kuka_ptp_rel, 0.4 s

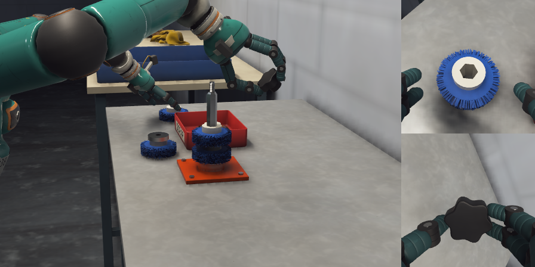R joints 122 86 -73 109 -112 72 -96, 648 -282 245, 74 -5 -67, 59 -45 68, 38, tips 0 -28 145, 12 27 146, -12 25 146. L joints 83 87 -59 123 -139 76 -3, 588 345 58, 67 26 -69, 35 -94 -1, 101, tips 0 59 145, 12 -58 147, -12 -58 146. Torso joints 362. Base. Camera 222 -1274 464, 27 92 -29, 96 -28 0

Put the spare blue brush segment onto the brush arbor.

R: PTP_REL {A1 0.01, A2 0.04, A3 0.01, A4 0.05, A5 0.00, A6 0.00, A7 0.02}
R: GRIP(22.6)
L: PTP_REL {A1 -2.50, A2 -2.98, A3 -1.31, A4 -5.92, A5 -3.96, A6 -4.99, A7 -1.09}
L: GRIP(100.1)
